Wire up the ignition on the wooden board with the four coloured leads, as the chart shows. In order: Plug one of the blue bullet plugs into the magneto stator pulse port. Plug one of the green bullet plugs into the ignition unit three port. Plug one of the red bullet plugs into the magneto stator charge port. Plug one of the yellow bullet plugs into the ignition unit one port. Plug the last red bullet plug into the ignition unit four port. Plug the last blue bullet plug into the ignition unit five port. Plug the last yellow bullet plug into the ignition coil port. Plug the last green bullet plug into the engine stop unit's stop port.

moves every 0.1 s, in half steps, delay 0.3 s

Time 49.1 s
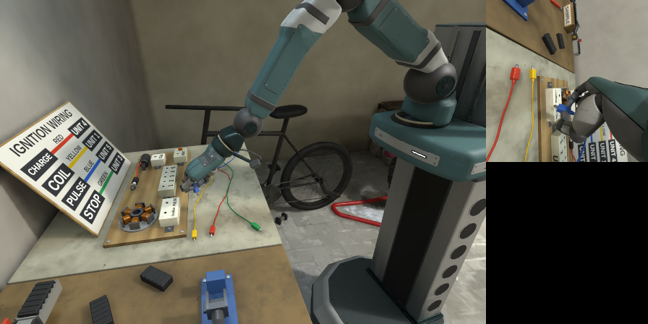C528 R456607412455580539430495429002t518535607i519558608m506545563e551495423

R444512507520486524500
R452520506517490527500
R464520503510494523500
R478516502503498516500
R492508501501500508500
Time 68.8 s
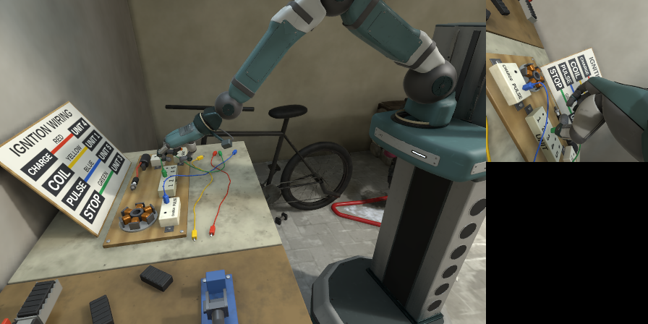C528 R446598430467592523409475467011t517529606i518565608m506544574e552493432

R544502450470518485500
R543502448470518485500
R543502448470520483500
R543502448472520482500
R543504448472522482500
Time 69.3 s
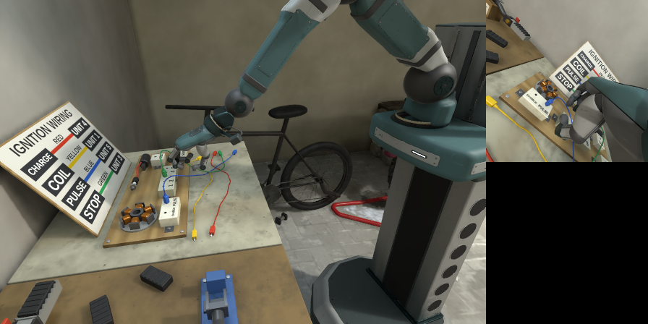C528 R458598416481598500402481490011t517529606i518565608m506544574e557488428

R544508450474520484500
R536528458481516488500
R525550470485512491500
R512564483491508493500
R503564492
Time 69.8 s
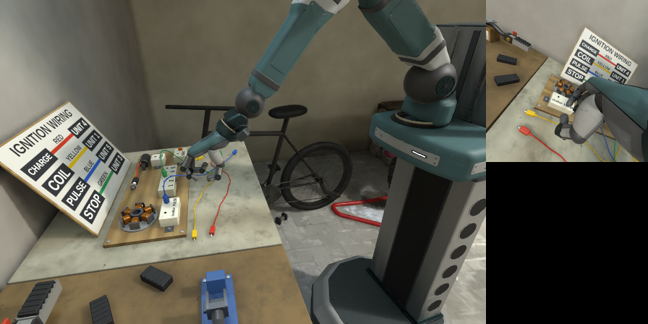C528 R470600402493597478401495512011t517529606i518565608m506544574e560486423

R502564498
R500562500
R500550500
R500538500
R500522500
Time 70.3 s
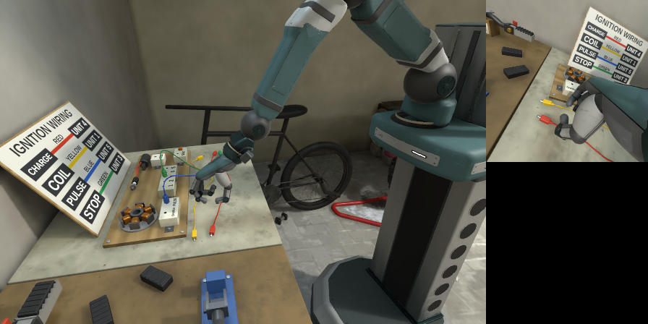C528 R473617399496596473401500516011t517529606i518565608m506544574e552495421

hold
hold
hold
hold
hold
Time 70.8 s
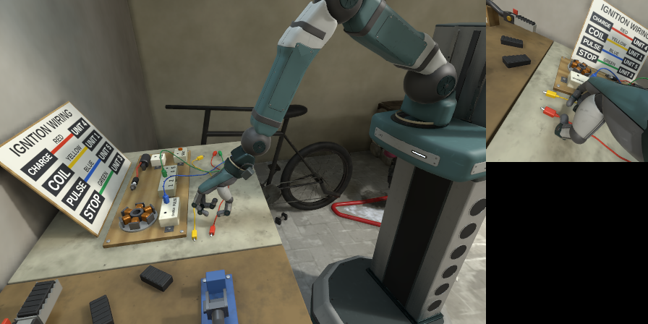C528 R473624399496596473401500516011t517529606i518565608m506544574e549499420

hold
R499508488500498500500
R498516476500496500500
R497526472500494500500
R498532476
R499528486
R500522496t500504500i500496500
R500514500t501504498i501495498m500500499
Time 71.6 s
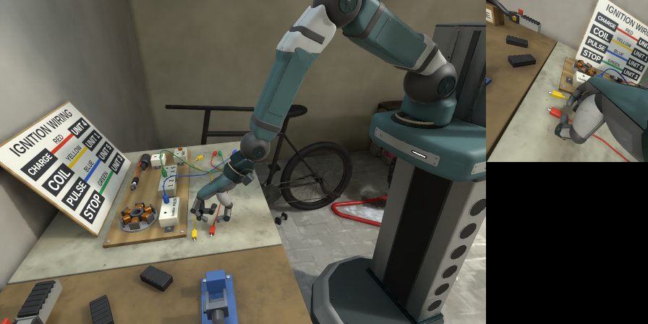C528 R472628394497596473401500513011t517529606i518565608m506544574e547503418

R500508500t500504500i500496500m500500501
R500502500498502502500t501504498i501495497m500500499
R500500500496504502500t500501501i500500501m500500501
R500500500492508503500t501502499i501496499m500500499
R502500500488514503500t500505498i501493498m500500497
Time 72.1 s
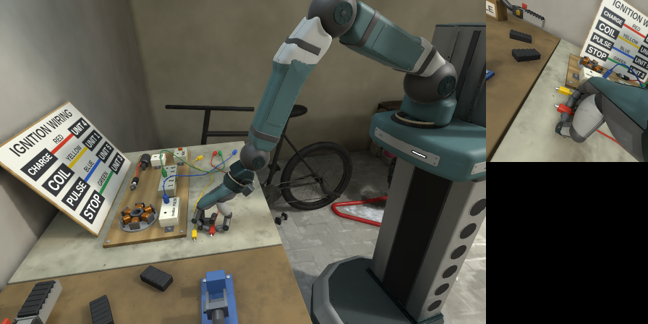C528 R472632393496596472401500513004t517533606i518561607m506544574e545506417

R502502502482518506500t500504498i501494497
R502502502479522508500i500495498m500500497
R502502502476522506500t500502499i500497499m500500497
R502502500478520506500t500501500m500500497
R500502500480518506500i500498499m500500497
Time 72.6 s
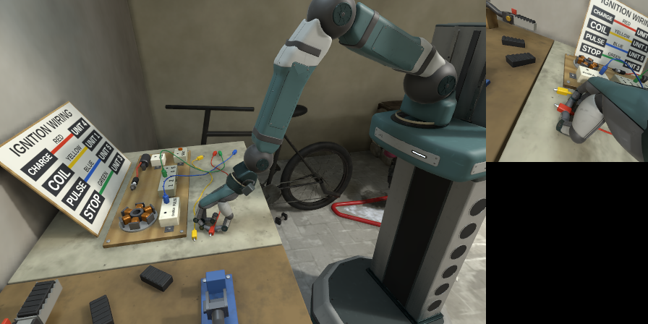C528 R472632393489592463403498525002t518534605i519559607m506544571e545507417

R500502500482514506500t500500501
R502502500488510503500i500499500m500500501
R502502500494506501500t500501499i500498499m500500502
R500502500t501507496i502493496
Rt502514493i503487493m500500499
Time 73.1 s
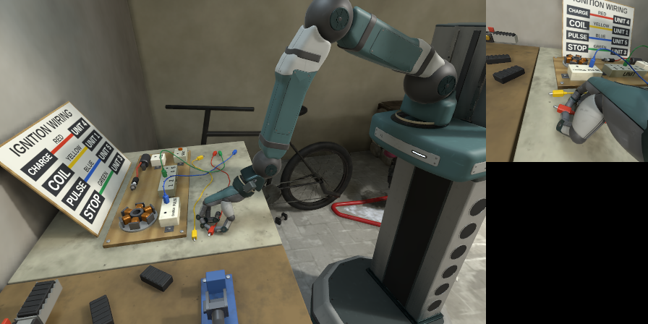C528 R472632392477583449409499540002t518534606i518559607m506544567e544509417

Rt502517491i503484490m500500497
hold
R500500500t502517490i499483489m500500497
Rm500501498
Rm500501498
